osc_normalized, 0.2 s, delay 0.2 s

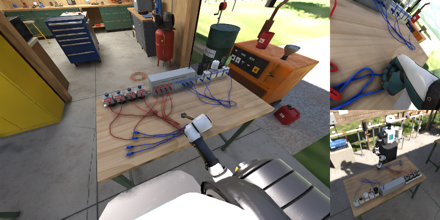R 364 -387 -3, 0 -1 -100, 62 -79 1, 0, tips 17 39 108, 19 53 109, 6 44 74, -10 40 66, -21 39 60. Base. Head -22 48. Camera 68 -33 635, 61 -25 -75, -37 -93 0

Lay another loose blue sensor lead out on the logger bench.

[0.000, -0.003, 0.048, 0.000, 0.000, 0.000, 1.00, 0.000, 0.000, 0.000, 0.000, 0.000, 0.000, 0.000, 0.001, -0.007, 0.000, 0.000, -0.010, 0.000, 0.000, -0.010, 0.000, 0.000, 0.000, 0.000, 0.000]
